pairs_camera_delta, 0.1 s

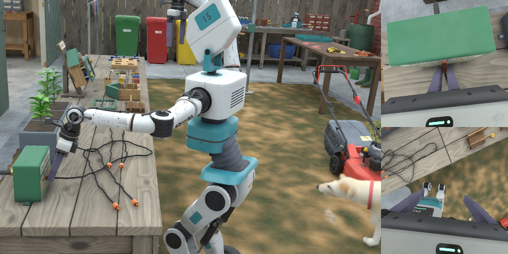R -76 -427 2259, -6 95 31, 43 -25 86, 128. L -514 182 1641, -43 87 24, -12 -31 94, 14. Base. Camera 775, 6 -95 -31

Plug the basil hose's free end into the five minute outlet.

R: position x=+1 y=+0 z=+0 rotation rx=+0.0 ry=+0.0 rz=+0.1 | L: position x=+4 y=-1 z=+1 rotation rx=+0.2 ry=+0.3 rz=-0.4 grip=+16 | base forward=+0 left=+0 turn_left=+0.0
